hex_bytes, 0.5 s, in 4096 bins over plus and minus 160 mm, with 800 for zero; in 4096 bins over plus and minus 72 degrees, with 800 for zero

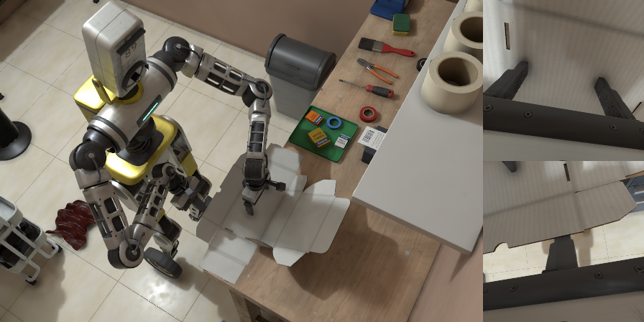R -258 1546 719, 54 79 -29, -49 1 -87, 0. L -77 1545 752, 0 100 0, -50 0 -87, 100. Base. Camera 1560, -7 86 50, 100 9 0

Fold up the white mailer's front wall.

B4E81278E8CE76C893FEE800800800800800800177800800800
